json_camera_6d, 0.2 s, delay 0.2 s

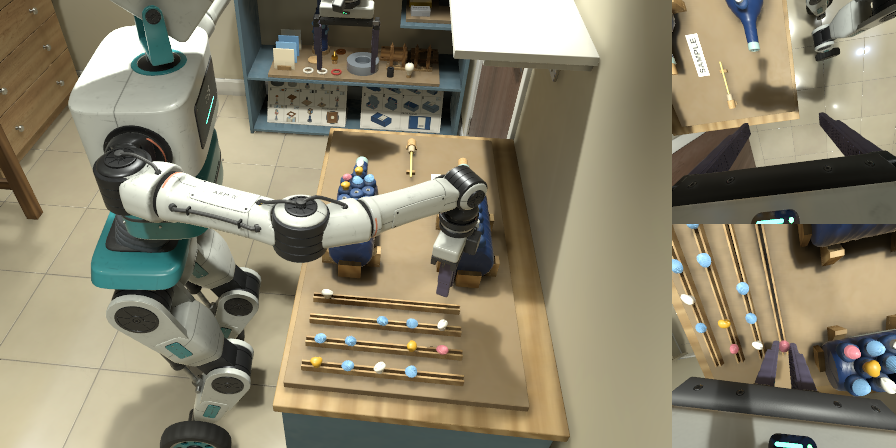R 221 124 1155, 1 72 69, 43 -63 65, 19. L 27 -414 1489, 0 72 69, -99 -7 8, 128. Base. Camera 988, 0 -72 -69
{"right": {"position": [0.221, 0.124, 1.155], "rotation": [-0.902, -0.294, 0.315, 0.431, -0.628, 0.648], "gripper": 0.019}, "left": {"position": [0.027, -0.414, 1.489], "rotation": [-0.107, 0.691, -0.715, -0.994, -0.074, 0.077], "gripper": 0.128}, "base": [0.000, 0.000, 0.000]}

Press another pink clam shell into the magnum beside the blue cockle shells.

{"right": {"position": [0.189, 0.031, 1.146], "rotation": [-0.793, -0.424, 0.438, 0.610, -0.549, 0.572], "gripper": 0.000}, "left": {"position": [0.027, -0.414, 1.489], "rotation": [-0.107, 0.691, -0.715, -0.994, -0.074, 0.077], "gripper": 0.128}, "base": [0.000, 0.000, 0.000]}
